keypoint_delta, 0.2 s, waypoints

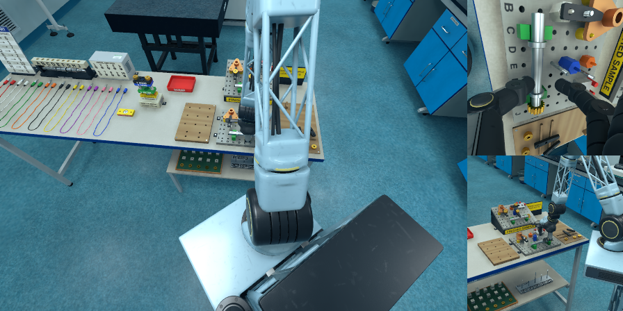R 73 790 645, 4 91 41, 9 -41 91, 30, tips 0 -28 176, 30 121 160, 0 25 178, -30 122 160. Camera 876, 0 85 53, 100 0 0

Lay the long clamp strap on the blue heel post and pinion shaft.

R519480500500504491504496509t500495500i500504496m500505500r500504497
